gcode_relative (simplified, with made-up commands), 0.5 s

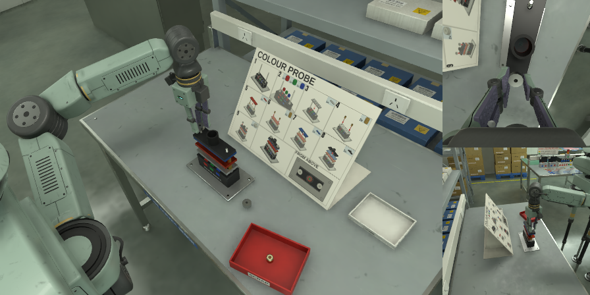R 658 212 174, 0 0 -100, -99 -16 0, 23. Base. Camera 267 -413 820, 41 56 -72, 73 -67 -11

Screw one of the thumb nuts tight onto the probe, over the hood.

G91 G1 X0.6 Y-0.2 Z-9.4 A0.0 B0.0 C0.0 S17.8
